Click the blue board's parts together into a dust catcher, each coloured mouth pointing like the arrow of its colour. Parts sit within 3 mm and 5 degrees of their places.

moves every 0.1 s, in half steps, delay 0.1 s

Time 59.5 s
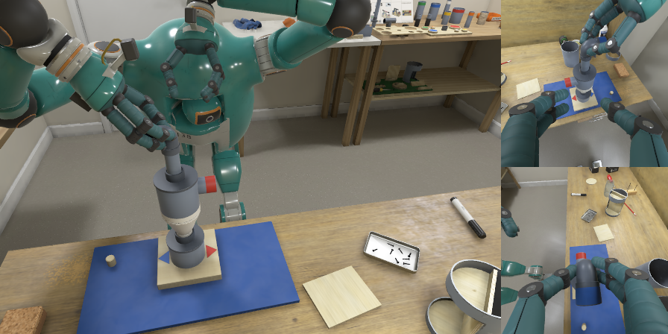C537 R466568365566575509516498401019t500482645i512518646m488519646e383573397 L471567401492568428401501512046t500532646i512469647m488470646e549536429

R500510500
R500510500
R500512500e490500502
R500512500e492502502
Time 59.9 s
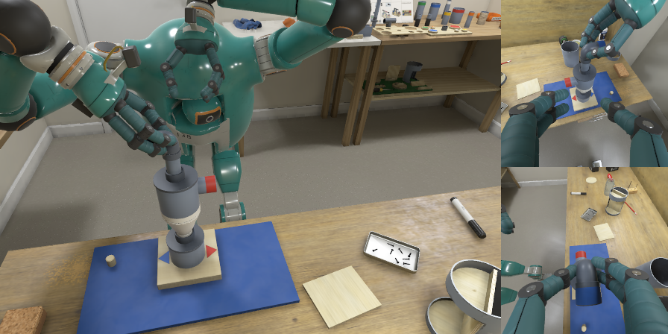C537 R466571365566575509516497401019t500482645i512518646m488519646e381574397 L471567401492568428401501512046t500532646i512469647m488470646e549536429

R500512500
R500512500
R500512500
R500510500
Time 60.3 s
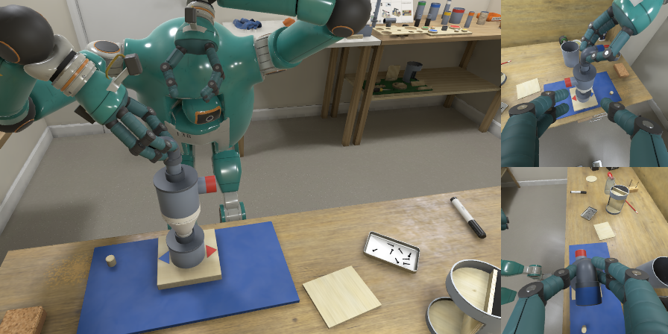C537 R466574365566575509516498401019t500482645i512518646m488519646e381576397 L472567401492568428401501512046t500532646i512469647m488470646e549536429

R500512500
R500512500
R500510500
R500510500
